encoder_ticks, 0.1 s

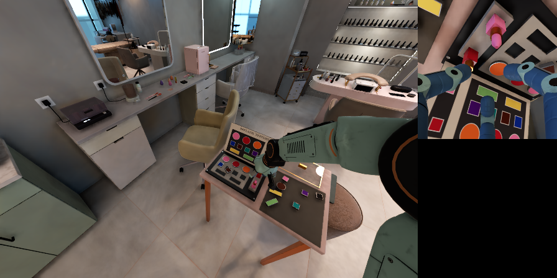R joints -14 19 116 -4 20 -62, 483 126 117, 30 8 -95, 16 98 14, 42, tips 0 -29 146, 25 15 147, -25 15 146. Torso joints 287. Base. Camera 50 235 689, 69 22 -69, 31 -95 0
1886,2260,3365,2006,2280,1340,42,0,-29,146,25,15,147,-25,15,146,287,0,0,2048

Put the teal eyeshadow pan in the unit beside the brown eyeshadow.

1946,2230,3414,2007,2261,1265,42,0,-30,146,25,14,147,-25,15,146,287,0,0,2048
